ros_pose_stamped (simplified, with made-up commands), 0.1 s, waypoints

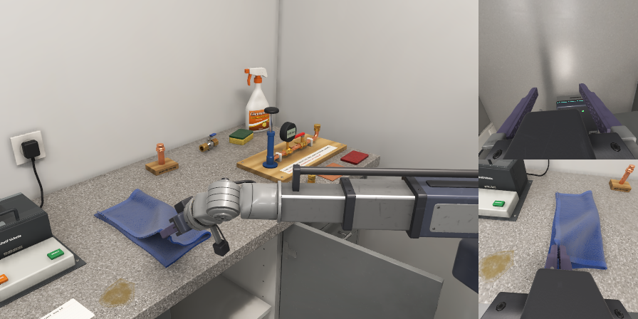R 423 -809 984, 0 -77 -64, -100 1 -1, 3. L 793 169 898, 0 0 -100, 0 -100 0, 80. Camera 892 -151 1513, -67 -62 -40, -68 73 -1
right_pose: {position: {x: 0.4235, y: -0.8094, z: 0.9843}, orientation: {x: 0.637, y: -0.643, z: 0.302, w: 0.300}}
right_gripper: {position: 0.0029}
left_pose: {position: {x: 0.7932, y: 0.1692, z: 0.8982}, orientation: {x: -1.000, y: 0.000, z: 0.000, w: 0.001}}
left_gripper: {position: 0.0800}

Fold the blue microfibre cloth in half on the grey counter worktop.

right_pose: {position: {x: 0.4231, y: -0.8091, z: 0.9831}, orientation: {x: 0.637, y: -0.645, z: 0.300, w: 0.297}}
right_gripper: {position: 0.0000}
left_pose: {position: {x: 0.7929, y: 0.1685, z: 0.8993}, orientation: {x: -1.000, y: 0.000, z: 0.000, w: 0.000}}
